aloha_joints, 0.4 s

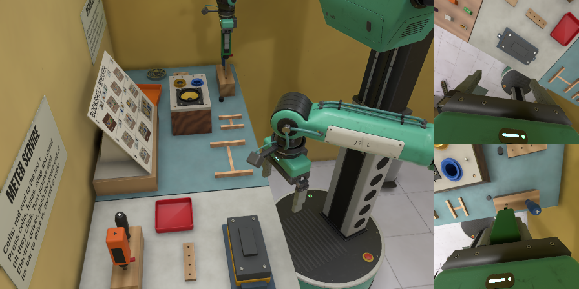R joints 0 108 -68 115 76 -21 -136, 214 -604 243, 1 0 -100, -36 -93 -1, 42. L joints 54 52 -64 105 68 -91 48, 550 289 334, 0 0 -100, 0 -100 0, 110. Torso joints 929. Base. Camera 938 737 963, -34 -68 -65, -89 46 -1
[0.935, 0.904, -1.123, 1.833, 1.189, -1.596, 0.838, 1.00, 0.000, 1.891, -1.180, 2.011, 1.322, -0.370, -2.378, 0.38, 0.929, 0.000, 0.000, 0.000]

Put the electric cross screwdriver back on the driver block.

[0.934, 0.904, -1.123, 1.834, 1.188, -1.596, 0.838, 1.00, 0.000, 1.877, -1.180, 2.004, 1.296, -0.377, -2.353, 0.29, 0.929, 0.000, 0.000, 0.000]
